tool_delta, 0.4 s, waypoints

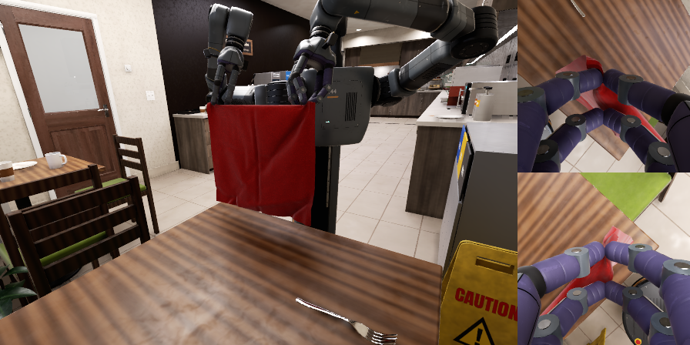R -129 41 881, -29 92 -26, -15 23 96, 0, tips 22 -7 176, 22 10 176, -22 7 176, -22 -5 176. L 118 42 705, -31 86 -42, -91 -39 -12, 0, tips 22 8 177, 22 -10 177, -22 -7 177, -22 7 177. Camera 1194, -1 32 95, 100 4 0

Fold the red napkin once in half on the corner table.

R506488555499492501501t500531481i500456472m500457471r500543470 L504504557508493500500t500484492i500523489m500525487r500475487
